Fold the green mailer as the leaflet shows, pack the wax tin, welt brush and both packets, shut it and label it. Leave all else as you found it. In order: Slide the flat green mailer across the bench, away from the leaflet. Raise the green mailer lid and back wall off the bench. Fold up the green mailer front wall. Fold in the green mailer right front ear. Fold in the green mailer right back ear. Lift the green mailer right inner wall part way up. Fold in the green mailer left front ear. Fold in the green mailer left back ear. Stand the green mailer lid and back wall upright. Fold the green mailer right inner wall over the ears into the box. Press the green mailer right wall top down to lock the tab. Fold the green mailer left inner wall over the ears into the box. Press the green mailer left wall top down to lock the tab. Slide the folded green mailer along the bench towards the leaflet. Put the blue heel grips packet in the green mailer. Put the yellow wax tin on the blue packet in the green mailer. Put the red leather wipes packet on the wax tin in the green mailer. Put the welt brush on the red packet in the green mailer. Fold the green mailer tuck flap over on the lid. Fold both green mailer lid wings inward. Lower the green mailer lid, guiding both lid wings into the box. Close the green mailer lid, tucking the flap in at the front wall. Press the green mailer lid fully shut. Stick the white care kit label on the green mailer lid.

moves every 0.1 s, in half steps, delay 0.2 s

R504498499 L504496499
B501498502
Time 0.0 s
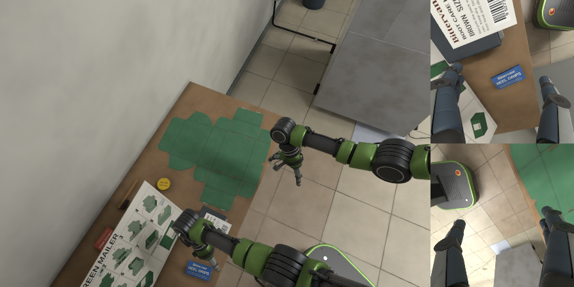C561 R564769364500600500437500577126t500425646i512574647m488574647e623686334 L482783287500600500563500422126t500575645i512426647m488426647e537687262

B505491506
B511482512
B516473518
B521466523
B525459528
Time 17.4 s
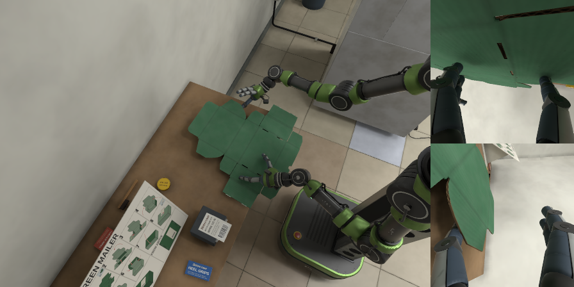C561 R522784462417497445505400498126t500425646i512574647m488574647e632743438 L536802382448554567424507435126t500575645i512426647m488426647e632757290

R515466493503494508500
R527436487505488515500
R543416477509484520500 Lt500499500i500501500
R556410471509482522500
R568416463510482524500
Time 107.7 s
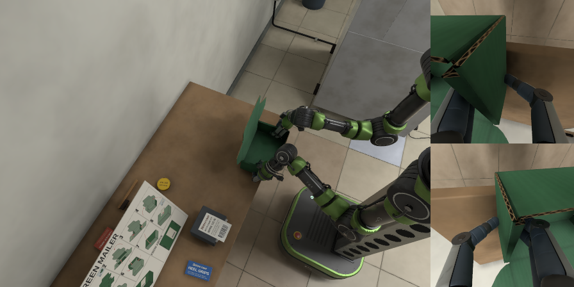C561 R566801429455590497469482407008t500486644i512511647m488511646e670759403 L539803378475590536449519416004t500510642i512488644m488490645e618759307

Rt500487501i500511500m500511500
Rt500490501 Li500512495
Rt500496501
hold
Rt500501500
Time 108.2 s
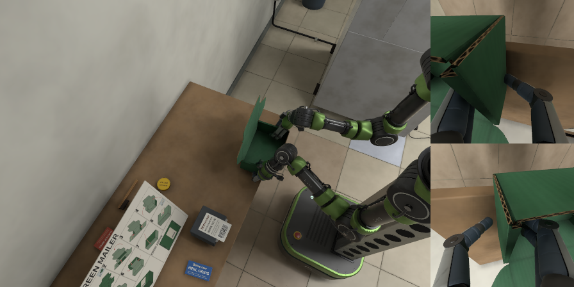C561 R566801429455589497469482407031t500475646i512523647m488523646e670759403 L539803378475590536448519416004t500510642i512488644m488490645e618759307

Rm500501500
R502478499
R502442499500502500500
R503406501
R503384501500504500500
R490394489488500502500t500505500i500495500m500496500
R466424467463492504500
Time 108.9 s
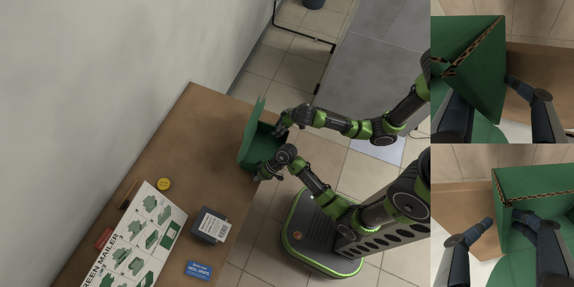C561 R566790429455589498468482407031t500475646i512524647m488524646e668759403 L539803378475590536449519416004t500510642i512488644m488490645e618759307

R441452448443482506500t500505500i500495500m500496500
R426470436429478507500t500505500i500494500m500496500
R420476430423476509500t500505500i500495500m500496500
R418478426421476509500t500505500i500494500m500496500
R421484415431478508500t500505500i500494500m500496500
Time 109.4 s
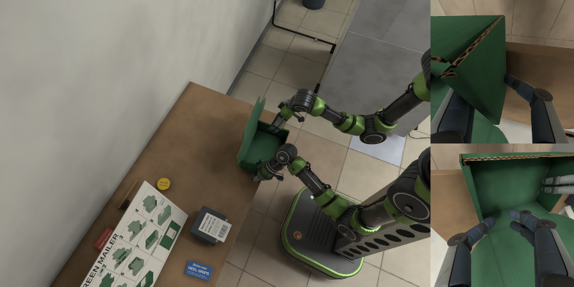C561 R556780421454583468476454414019t500482646i512517647m488519646e654757407 L539803378475590536449519416004t500510642i512488644m488490645e618759307

R425494401448484507500t500505500m500496500
R430506386466490505500m500496500
R437516375m500496500 Lt500483492i500513494
R442522370492498501500t500502499i500498499m500499500
R443524367t500501500i500499500m500497500
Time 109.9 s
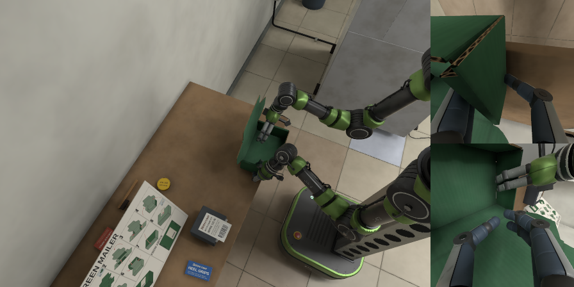C561 R540778399457561434488424437005t500489646i512510647m488513646e643755408 L539803378475590536449519416004t500510642i512488644m488490645e618759307

R454520389t500500501m500498500
R472512427t500499500i500501500
hold
hold
R501498497
